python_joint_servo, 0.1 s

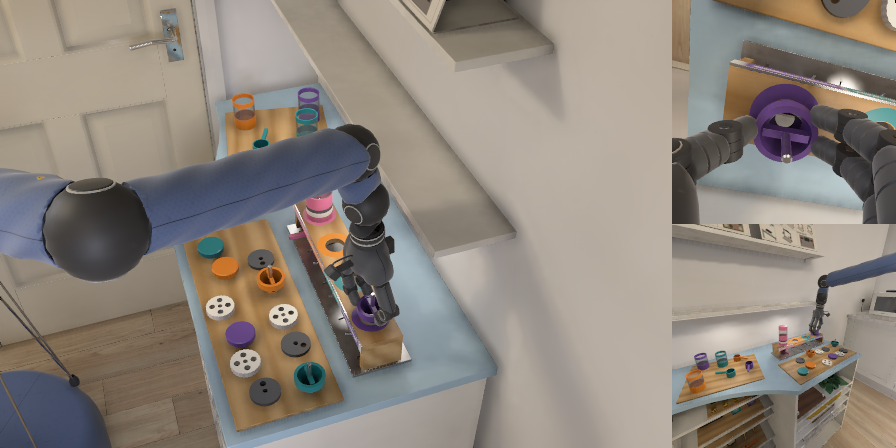R joints 116 56 -129 87 -70 14 25, 818 -571 113, 8 3 -100, -7 100 3, 45, tips 0 -34 176, 15 31 178, -15 36 178. Torso joints 640. Camera 363 -1403 1152, 31 68 -66, 90 -43 -1
arm.servo_j([2.031, 0.982, -2.250, 1.511, -1.213, 0.252, 0.430])
arm.gripper.move(0.045)
arm.move_thumb(0.000, -0.034, 0.176)
arm.move_index(0.015, 0.031, 0.178)
arm.move_middle(-0.015, 0.036, 0.178)
torso.move(0.640)

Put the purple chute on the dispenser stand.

arm.servo_j([2.019, 0.980, -2.249, 1.506, -1.204, 0.248, 0.430])
arm.gripper.move(0.030)
arm.move_thumb(0.000, -0.007, 0.166)
arm.move_index(0.015, 0.012, 0.172)
arm.move_middle(-0.015, 0.012, 0.172)
